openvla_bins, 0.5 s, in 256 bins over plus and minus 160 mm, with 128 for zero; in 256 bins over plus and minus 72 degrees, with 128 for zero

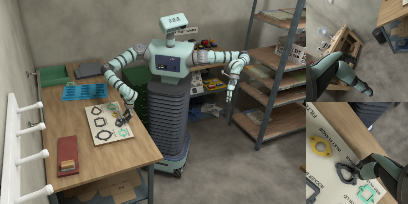R -209 127 1793, -68 72 10, 62 50 61, 0, tips 13 36 105, 18 45 106, 3 45 106. L 488 -31 1714, -1 84 55, 28 -52 81, 81, tips 13 10 103, 18 -89 104, 3 -89 105. Base. Camera 1126, 1 -84 -54

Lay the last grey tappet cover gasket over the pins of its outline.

129 130 129 128 128 128 0 128 128 128 128 128 128 128 128 128 128 128 128 128 128 128 255 128 128 128 128 128 128 128 128 128 128 128 128
